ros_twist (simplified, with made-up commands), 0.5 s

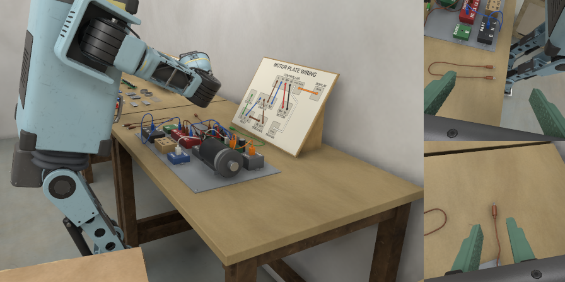R 482 211 122, 31 57 -76, 95 -11 30, 33. L 212 380 251, 0 -70 -71, -100 -1 1, 99. Base. Camera -190 -1262 518, 43 83 -35, 89 -46 0

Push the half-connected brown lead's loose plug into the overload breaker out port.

right_twist: {linear: {x: 0.046, y: 0.064, z: -0.148}, angular: {x: 0.56, y: 0.46, z: -0.51}}
right_gripper: {position: 0.033}
left_twist: {linear: {x: 0.000, y: 0.000, z: 0.000}, angular: {x: 0.00, y: 0.00, z: 0.00}}
left_gripper: {position: 0.099}
cmd_vel: {linear: {x: 0.000, y: 0.000}, angular: {z: 0.000}}
